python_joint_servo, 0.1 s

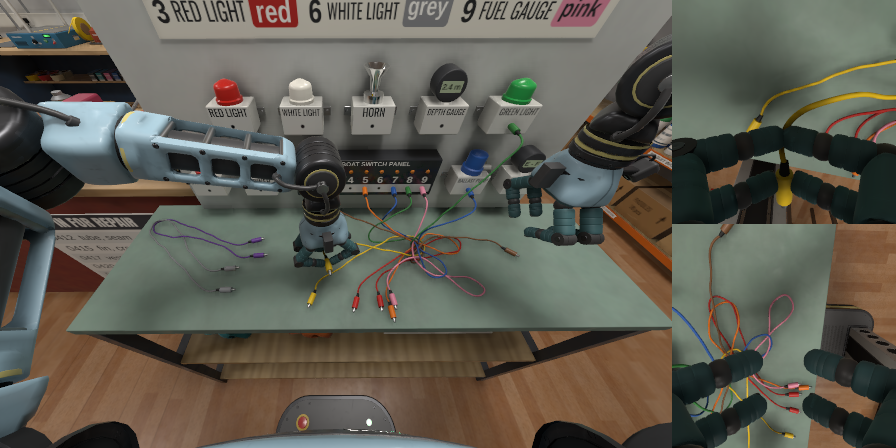R joints 130 76 -105 118 -70 107 41, 375 -319 219, -1 0 -100, -100 -4 1, 25, tips 19 -21 109, 19 21 109, -19 21 109, -19 -20 109. L joints 115 21 -109 109 -70 74 5, 389 20 104, -1 -1 -100, 24 -97 0, 0, tips 19 6 108, 19 -7 108, -19 -11 108, -19 12 107. Torso joints 644. Base. Head 0 48. Camera 132 -1 502, 67 0 -75, 0 -100 0
right.servo_j([2.265, 1.333, -1.831, 2.057, -1.224, 1.865, 0.712])
right.gripper.move(0.025)
right.move_thumb(0.019, -0.021, 0.109)
right.move_index(0.019, 0.021, 0.109)
right.move_middle(-0.019, 0.021, 0.109)
right.move_ring(-0.019, -0.020, 0.109)
left.servo_j([2.005, 0.373, -1.895, 1.895, -1.219, 1.300, 0.082])
left.gripper.move(0.000)
left.move_thumb(0.019, 0.006, 0.108)
left.move_index(0.019, -0.007, 0.108)
left.move_middle(-0.019, -0.011, 0.108)
left.move_ring(-0.019, 0.012, 0.107)
torso.move(0.644)
base.move(0.000, 0.000, 0.000)
head.move(-0.001, 0.838)

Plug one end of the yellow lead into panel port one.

right.gripper.move(0.026)
right.move_thumb(0.019, -0.022, 0.109)
left.servo_j([2.075, 0.417, -1.969, 1.860, -1.162, 1.278, 0.550])
left.move_thumb(0.019, -0.001, 0.103)
left.move_index(0.019, 0.005, 0.100)
left.move_middle(-0.019, 0.000, 0.100)
left.move_ring(-0.019, 0.001, 0.100)
head.move(-0.003, 0.837)
